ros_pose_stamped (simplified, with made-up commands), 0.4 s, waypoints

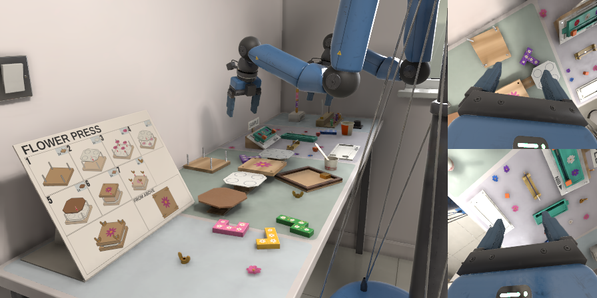R 406 -188 197, 14 13 -98, 98 -15 12, 79. L 501 181 199, 29 -16 -94, -39 -92 4, 83. Base. Camera -347 1221 443, 64 -71 -27, -75 -67 -2
right_pose: {position: {x: 0.4064, y: -0.1879, z: 0.1968}, orientation: {x: -0.753, y: -0.651, z: -0.098, w: 0.005}}
right_gripper: {position: 0.0786}
left_pose: {position: {x: 0.5012, y: 0.1814, z: 0.1985}, orientation: {x: 0.967, y: -0.195, z: 0.159, w: 0.050}}
left_gripper: {position: 0.0830}
base: {forward: 0.0000, left: 0.0000, turn_left: 0.000}

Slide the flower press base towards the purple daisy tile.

right_pose: {position: {x: 0.4627, y: -0.0332, z: 0.1935}, orientation: {x: -0.785, y: -0.598, z: -0.150, w: 0.054}}
right_gripper: {position: 0.0302}
left_pose: {position: {x: 0.5142, y: 0.2273, z: 0.1940}, orientation: {x: 0.942, y: -0.267, z: 0.188, w: 0.076}}
left_gripper: {position: 0.0295}
base: {forward: 0.0002, left: 0.0002, turn_left: 0.000}
